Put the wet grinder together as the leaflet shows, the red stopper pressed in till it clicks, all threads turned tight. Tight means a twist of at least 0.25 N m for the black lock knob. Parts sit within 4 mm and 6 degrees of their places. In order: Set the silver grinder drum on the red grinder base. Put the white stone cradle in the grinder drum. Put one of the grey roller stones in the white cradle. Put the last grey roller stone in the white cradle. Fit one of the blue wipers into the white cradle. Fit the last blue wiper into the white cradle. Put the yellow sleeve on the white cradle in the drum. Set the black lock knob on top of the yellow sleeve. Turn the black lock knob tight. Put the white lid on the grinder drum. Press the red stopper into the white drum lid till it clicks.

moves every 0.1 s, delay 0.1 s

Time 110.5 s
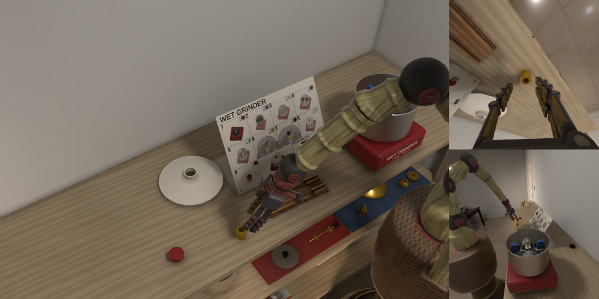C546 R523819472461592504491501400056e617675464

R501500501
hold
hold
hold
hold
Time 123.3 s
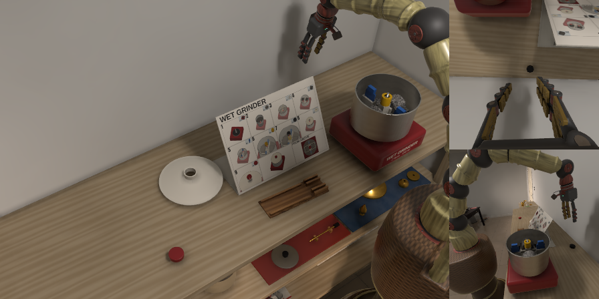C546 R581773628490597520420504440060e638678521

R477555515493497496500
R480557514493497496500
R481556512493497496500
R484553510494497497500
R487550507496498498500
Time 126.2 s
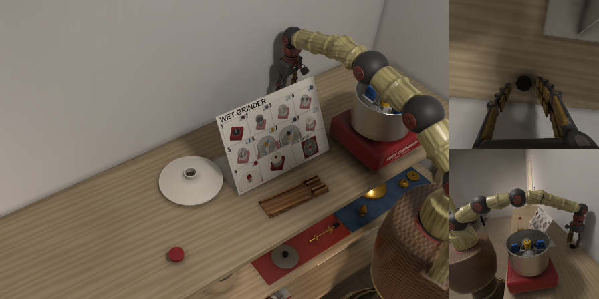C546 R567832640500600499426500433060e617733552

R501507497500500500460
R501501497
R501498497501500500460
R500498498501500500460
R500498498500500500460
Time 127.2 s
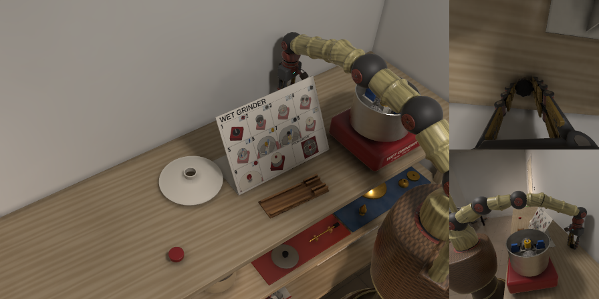C546 R567837640500600499426500433040e617736553

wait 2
R501495498
R501490497
R502480497501499500500
R503471496501498500500
R504459495501496501500
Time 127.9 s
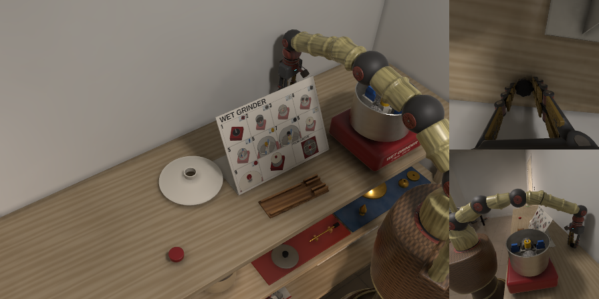C546 R567832640500600500426500432040e617732552

R506450494502495501500
R508441493503494501500
R510437491503492501500
R513435490504489502500
R515436488505487502500
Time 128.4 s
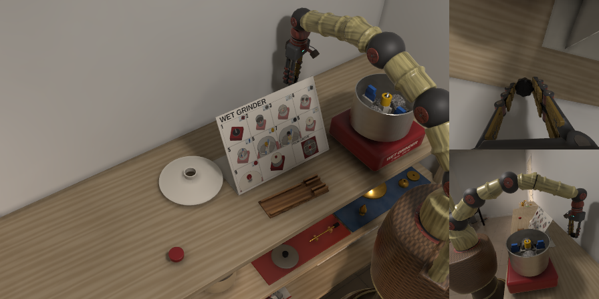C546 R571804637497600505435502424040e623711545

R518437486506485501500
R520438484508483501500
R523441483509480500500
R527447480510477499500
R530456477512475498500
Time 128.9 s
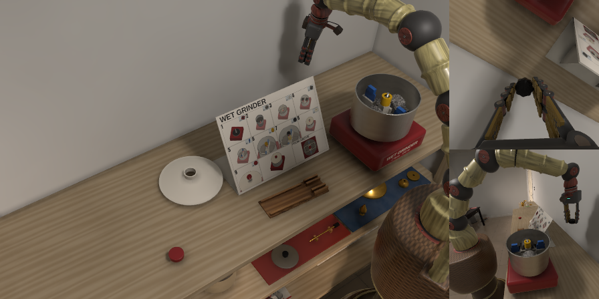C546 R582772629491598518462513408040e635683527

R534465474514473497500
R538476472514470494500
R540486470513468491500
R542495469510467488500
R543501468506467486500
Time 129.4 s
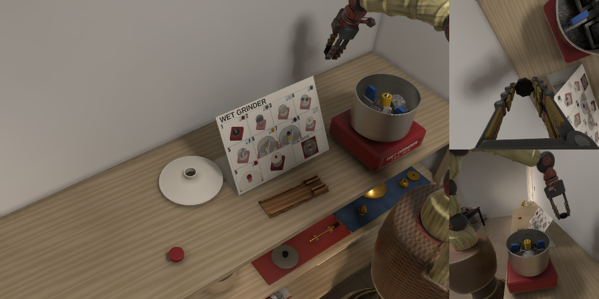C546 R601759615485592535517538409040e651664502

R544504467502467484500
R544505467498467483500
R544505467494467483500
R543505467490467484500
R543506468488468486500
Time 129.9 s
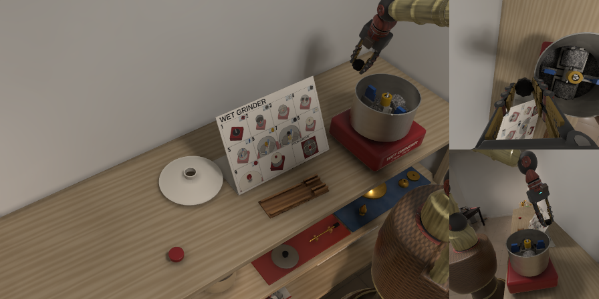C546 R625762597491596526575524438040e661658487

R542506469488469488500
R538507472488472491500
R532507475489476493500
R524508481491482495500
R517508486494487497500
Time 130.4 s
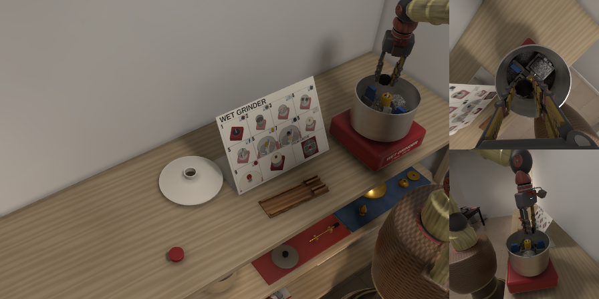C546 R645767582499600503599501484040e665657486

R510507491496493499500
R505506495498497499500
R501506498
R500505499
R500503499
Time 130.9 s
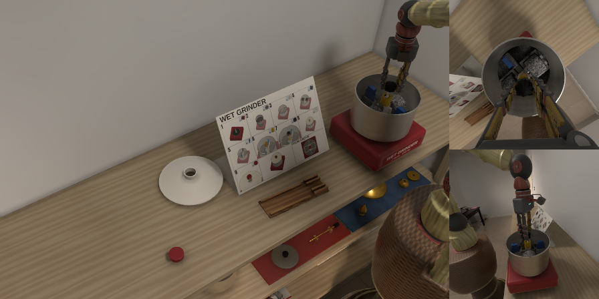C546 R648771580501600499600499491040e665658488

R500502498
R500501498
R500500498
hold
hold
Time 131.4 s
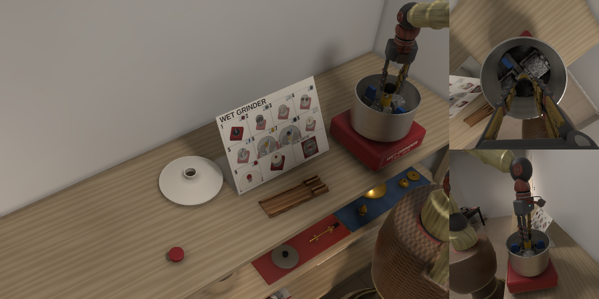C546 R648773580501600499600499491040e665658488

hold
hold
hold
R500498499
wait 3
R500499498
hold
R500500497
R500502498
R500503498
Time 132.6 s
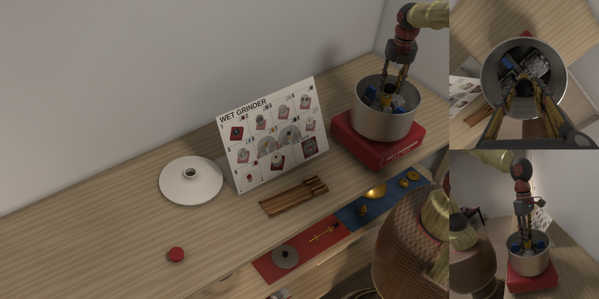C546 R648773580501600499600499491040e665658488

R500503498
R500503498
R500503498
R500503499
R500503499
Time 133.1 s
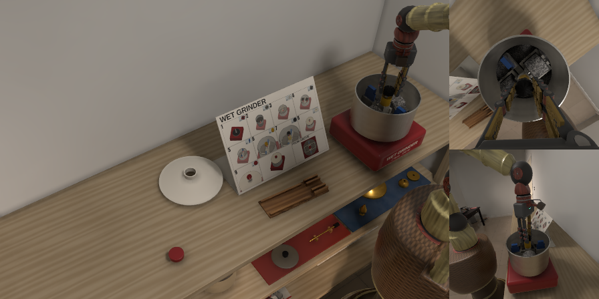C546 R647776580501600499600499491040e665659489

hold
R500500499
R500498499
hold
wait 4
R500498499501523501500
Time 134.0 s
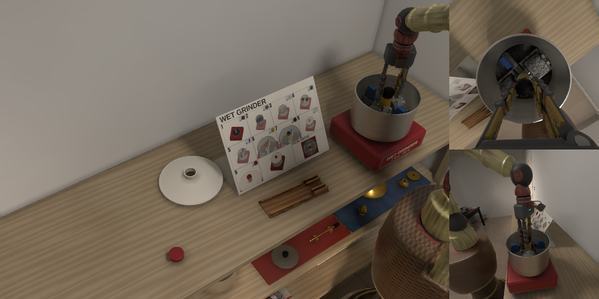C546 R647777580501600499600499491040e665659490

R500498499501546501500
R500498499501555500500
R500498499501555500500
R500498499501556500500
R500498499501556501500
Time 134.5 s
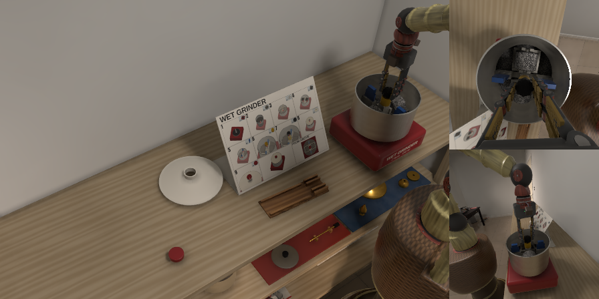C546 R648777580501600499560499420040e665659490

R500498499501556501500
R500498499501556500500
R500498499501556500500
R500498499501555500500
R500498499501555500500
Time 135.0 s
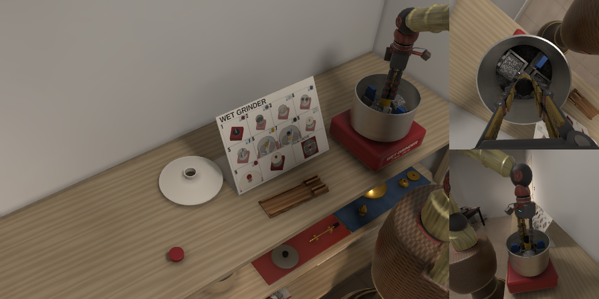C546 R648777580501600499462499408040e665659490

R500498499501556500500
R500498499501556500500
R500498499501556500500
R500498499501556500500
R499498499501556500500
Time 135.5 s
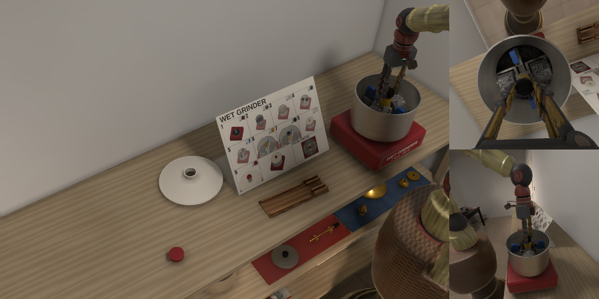C546 R648777580500600499401500485039e665659490

R499498499501556500500
R499498499501555500500
R499498499501555500500
R499498499501556500500
R499498500501556500500
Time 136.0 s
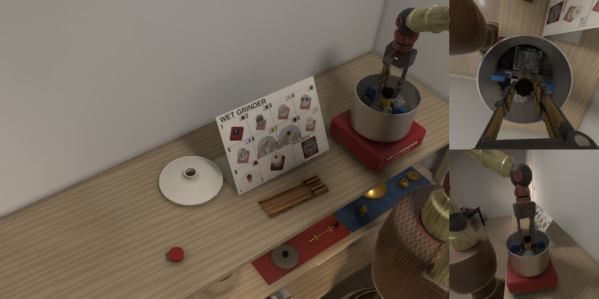C546 R648777580500600499445501583039e665659490

R499498500501556500500
R499498500501556500500
R499498500501556500500
R500498500501555500500
R500498500501555500511
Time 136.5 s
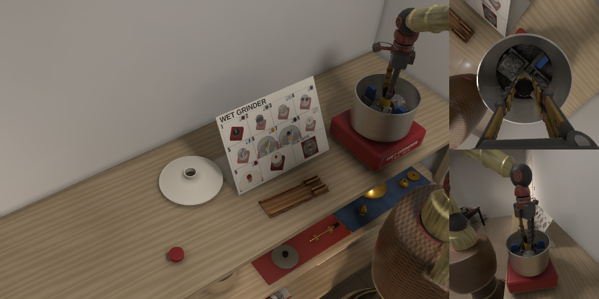C546 R648777580500600499543501590039e665659490

R500498500501556500500
R500498500501549500500
R500498500500510500500
R500499498500468500500
R501498497500447500500
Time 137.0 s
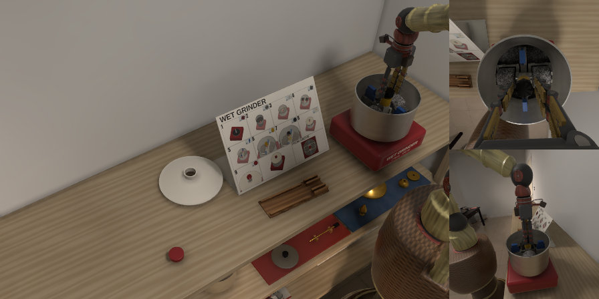C546 R647777581500600499580501560051e665659490

R501498497500444500500
R500498498500444500500
R500499498500446500500
R500499498500459500500
R500498498500473500500
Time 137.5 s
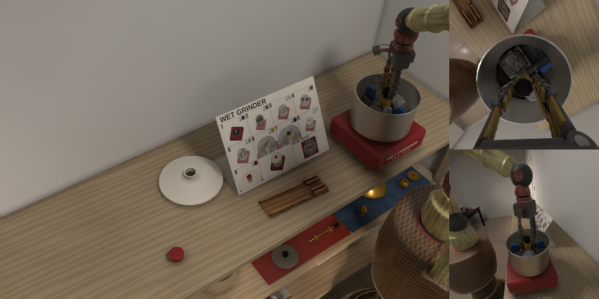C546 R647777580500600499492501600051e665659490

R500498499501480500500
R500498499501482500500
R500498498500482500500
R500498498500479500500
R501499498500466500500
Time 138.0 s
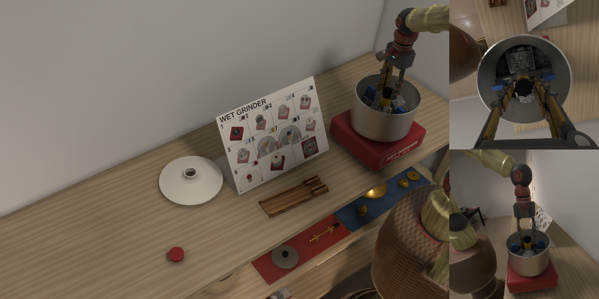C546 R647777580500600499456501590051e665659490

R501499498500453500500
R500498498500446500500
R500498498500446500500
R500498498500459500500
R500498499500473500500
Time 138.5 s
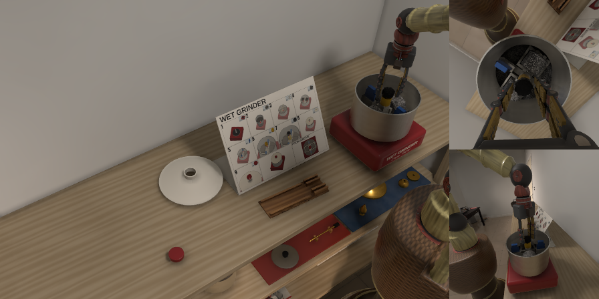C546 R647777580500600499402500519051e665659489

R500498499500480500500
R501499499500482500500
R501499498500482500500
R500498498500479500500
R500498498500466500500
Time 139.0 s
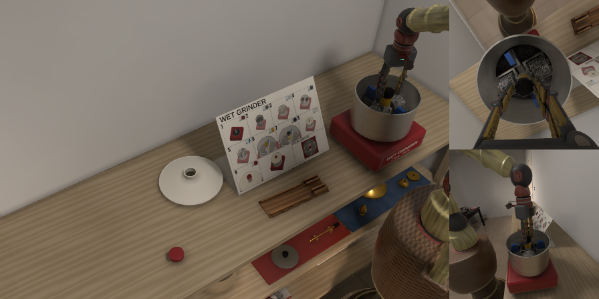C546 R648777580500600499402500482051e665659490

R500498499500453500500
R500498499501446500500
R500498499501444500500
R501498498500444500500
R501499498500444500500
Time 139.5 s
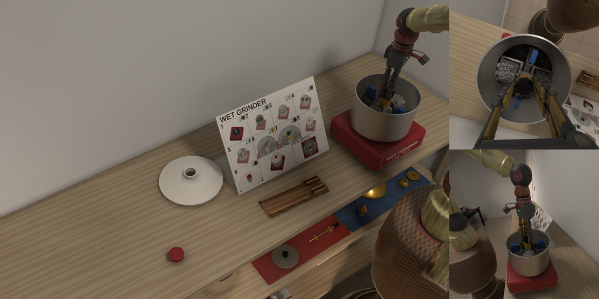C546 R648777580500600499459499409051e665659490

R500499499500444500500
R500498499500444500500
R500498499501444500500
R500498498501443500500
R500498498500443500500
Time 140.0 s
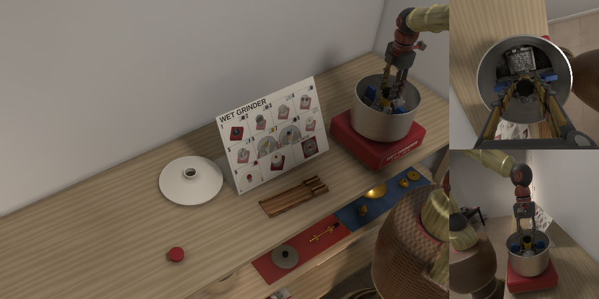C546 R648777580500600499549500413051e665659490

R500498498500444500482
R500499499500444500500
R500499499500448500500
R500498499500467500500
R500498498
